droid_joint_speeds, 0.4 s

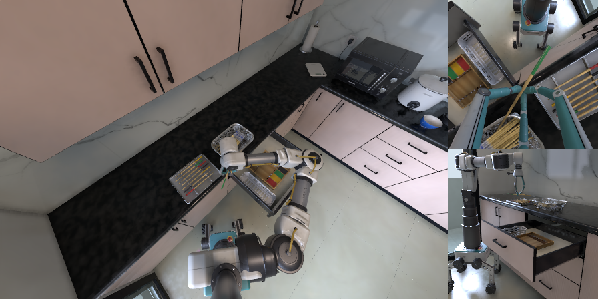R joints 94 40 -80 131 95 -98 28, 458 -71 300, 0 0 -100, 45 90 0, 4, tips 0 -11 199, 5 5 199, -6 5 198. Torso joints 284. Base. Camera 124 -14 1163, 49 -6 -87, -12 -99 0

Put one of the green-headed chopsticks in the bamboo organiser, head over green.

[-0.02, 0.52, 0.04, -0.06, -0.01, -0.03, -1.25, 1.00, 0.000, 0.000, 0.000, 0.000, 0.000, 0.000, 0.000, 0.000, 0.000, -0.003, 0.000, 0.000, 0.000]
